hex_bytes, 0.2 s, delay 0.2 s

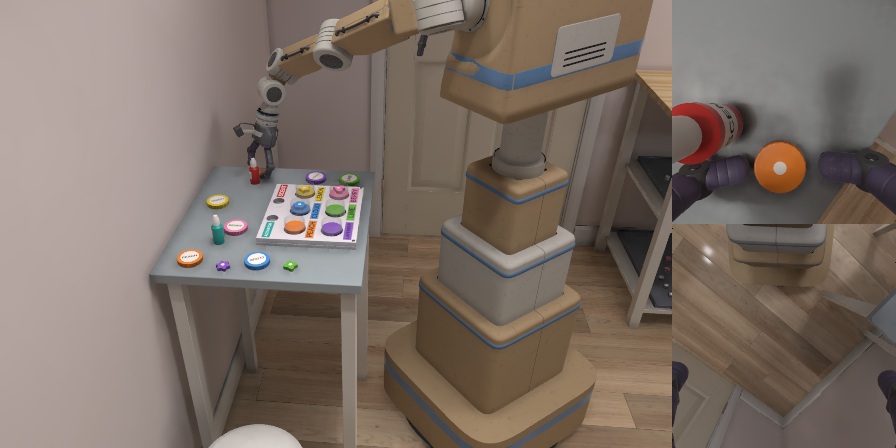R 268 463 1553, 0 100 0, -85 0 -53, 126, tips 0 -74 146, 0 74 147. L -228 780 1455, -22 97 -13, -51 0 86, 41, tips 0 29 130, 0 -29 130. Base. Camera 1559, -1 54 84, 100 2 0

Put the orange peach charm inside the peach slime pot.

8008008008008008000008008008008008008007FE800805800800800C8680080080080082B802800800800
